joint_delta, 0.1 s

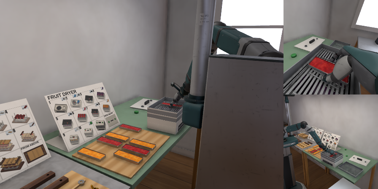R joints -52 64 84 -17 48, 468 579 134, -15 54 -83, 96 27 1, 34, tips 15 13 124, 15 80 125, 6 43 69. Torso joints 832. Base. Camera -681 -100 548, 75 61 -26, 64 -77 2

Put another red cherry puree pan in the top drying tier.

R501493505502499501t500500500i500500500m500501504
